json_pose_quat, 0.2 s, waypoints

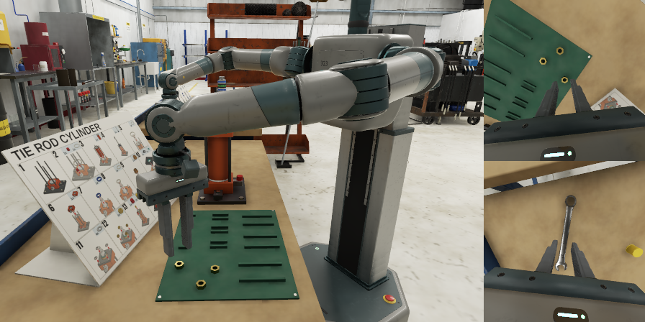R 484 -627 45, 0 0 -100, -66 76 0, 34. L 776 205 53, 0 0 -100, 99 17 0, 31. Base. Camera 962 745 430, -50 -80 -33, -85 53 1
{"right": {"position": [0.484, -0.627, 0.045], "rotation": [0.000, -0.350, 0.937, 0.002], "gripper": 0.034}, "left": {"position": [0.776, 0.205, 0.053], "rotation": [0.002, -0.645, -0.764, 0.001], "gripper": 0.031}, "base": [0.000, 0.000, 0.000]}

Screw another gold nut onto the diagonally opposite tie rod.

{"right": {"position": [0.483, -0.627, 0.045]}, "left": {"position": [0.778, 0.206, 0.052], "rotation": [0.000, -0.641, -0.767, -0.002]}}
